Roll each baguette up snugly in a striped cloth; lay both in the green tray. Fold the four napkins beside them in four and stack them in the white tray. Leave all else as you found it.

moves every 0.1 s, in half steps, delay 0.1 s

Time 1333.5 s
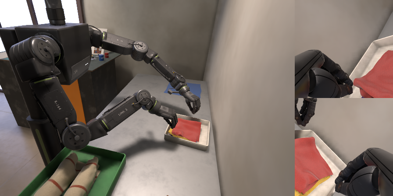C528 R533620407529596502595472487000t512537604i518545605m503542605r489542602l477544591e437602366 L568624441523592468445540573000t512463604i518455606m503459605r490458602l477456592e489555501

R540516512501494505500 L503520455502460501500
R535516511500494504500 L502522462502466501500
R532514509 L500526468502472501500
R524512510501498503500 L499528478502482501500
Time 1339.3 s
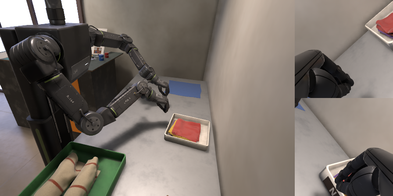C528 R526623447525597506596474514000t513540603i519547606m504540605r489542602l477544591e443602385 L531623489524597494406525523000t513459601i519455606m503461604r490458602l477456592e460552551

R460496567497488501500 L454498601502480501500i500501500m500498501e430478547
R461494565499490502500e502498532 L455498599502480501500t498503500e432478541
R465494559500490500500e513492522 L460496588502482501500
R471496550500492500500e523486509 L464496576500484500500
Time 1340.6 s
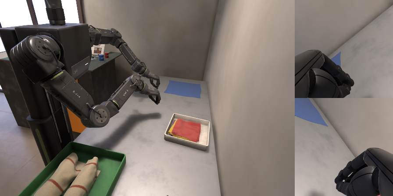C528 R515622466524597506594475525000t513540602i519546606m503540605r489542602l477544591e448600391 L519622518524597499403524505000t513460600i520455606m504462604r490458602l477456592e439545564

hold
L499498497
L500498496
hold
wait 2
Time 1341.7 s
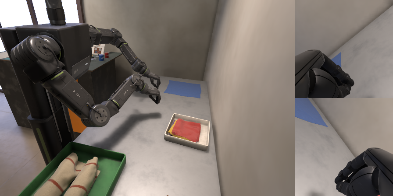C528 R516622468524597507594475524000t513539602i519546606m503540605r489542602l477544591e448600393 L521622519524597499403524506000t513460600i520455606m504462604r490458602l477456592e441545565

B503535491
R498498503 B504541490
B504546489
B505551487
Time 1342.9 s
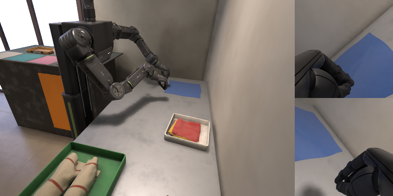C528 R534622519525597503596475514000t513540602i519546606m504540605r489542602l477544591e456599450 L544622569524597496405524517000t513460600i520455606m504462604r490458602l477456592e469545622

B504546488
B504541490
B503534491
Li500501500 B502527493
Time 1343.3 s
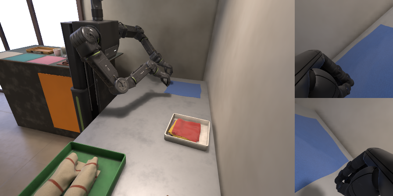C528 R539622533525597503596475510000t513539602i519546606m504541604r489542602l477544591e460600467 L552622583524597495405524520000t513460600i520455606m504462604r490458602l477456592e479545639

Ri500497499 B502519495
Rt499500500 B501511497
hold
hold
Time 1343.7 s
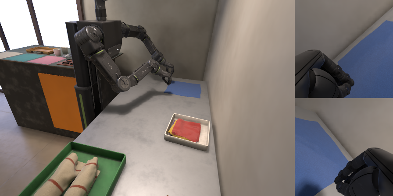C528 R542622538525597502596475509000t513539602i519546606m504541604r489542602l477544591e462600475 L555622588524597495405524522000t513460600i520455606m504462604r490458602l477456592e484545646

hold
hold
hold
R502504504 L502504504
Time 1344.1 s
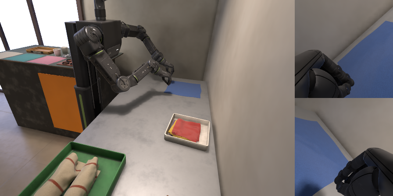C528 R542622538525597502596475509000t513539602i519546606m504541604r489542602l477544591e462600475 L555622587524597495405524522000t513460600i520455606m504462604r490458602l477456592e484545646

R506510506i499498499m500500501e513490501 L508510507
R512522514500498500500e527482502 L516520512
R522532522e535474507 L526532520
R528540528e540470514 L533542526500498500500
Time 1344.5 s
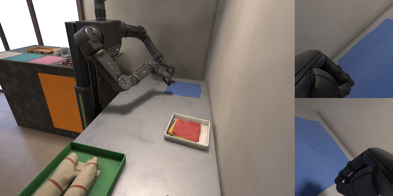C528 R543625539525597502596475510000t513539602i518546605m504540605r489542602l477544591e464598475 L556625589524597495405524522000t513460600i520455606m504462604r490458602l477456592e484546646

R533546531500498500500m500500499e541468522 L537546531
R531548530e538468527 L536548533
R529546529502496501500e536468530 L534546529
R524540523e532468528 L528540523
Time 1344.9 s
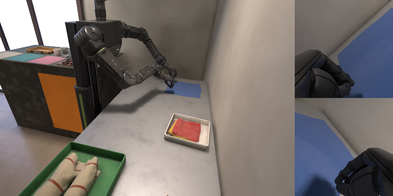C528 R549633545524597502596476511000t513539602i518546605m503540604r489542602l477544591e470593479 L563633594523597495405524521000t513460600i520455606m504462604r490458602l477456592e487549643

R518534517t500501500e528472523 L520534517
R511526509e520478517 L510528511
R503522502e514486511 L504524505
R500520500e509488508 L499520502
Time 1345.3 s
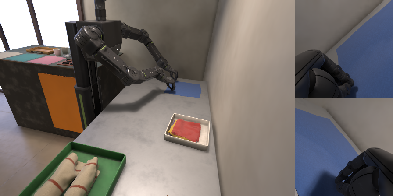C528 R552639548524597503596476511000t513539602i518546605m503540604r489542602l477544591e475589482 L567639597523597495405524521000t513460600i520455606m504462604r490458602l477456592e490552641

R498518499e509490505 L498516499
R498512499e509490505 L497512498
R497508498e508490502 L498508499
Re505494503
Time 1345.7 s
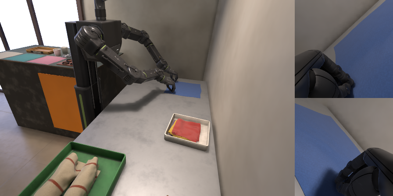C528 R552642548524597503596476511000t513539602i518546605m503540604r489542602l477544591e476587483 L567642597523597495405524521000t513460600i520455606m504462604r490458602l477456592e490555640

L498500499i499501500m500500501r500504500l500502500
Rt500504499i499496499m500498500r500496500l500496500 Lt500494498i499505498m500502500l500504500
Rt501513495i499491497m500496499 Lt501486494i498510495m500504498
Rt502519491i499487495m501494498 Lt501483493i498512495m501504498
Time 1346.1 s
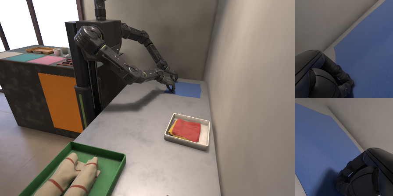C528 R552642548524597503596476512000t513540602i518546606m503540605r489540603l476542592e477587483 L567642597524597495405524521000t513459600i520456606m503463604r490461603l477459592e491555639

Rt502519491i499487494m501495497 Lt502485493i497511495m501504498
hold
R496500495t502517492i496489495 L496500495t501487493
R493500491m500494497 L492500490t502487493i497510495
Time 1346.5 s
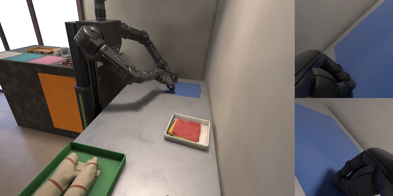C528 R552642548524597503596476512000t513544601i521542604m504540605r489538602l477540591e477586483 L567642597524597495405524521000t513456600i520457605m504462604r490461603l477460592e491555639

R490500482500502500500 L485500482t502486494i497511495
R483500474 L480500474
R477500463500504500500 L474500466
R473500459500504500500 L471500459
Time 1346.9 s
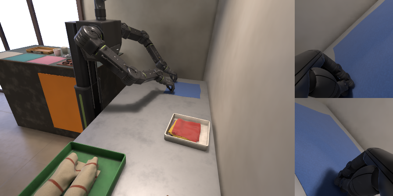C528 R550642545524597503596476511000t512545602i519544605m504541605r489538602l477540591e476587480 L565642595524597495405524521000t513454601i519457605m504462604r490461603l477460592e491555639

R471500455500504500500 L466500455t503487493i497512494
R471500455500504500500e489508452 L466500455500502500500
R473500459500504500500 L469500458m500506497
R476500462 L473500463
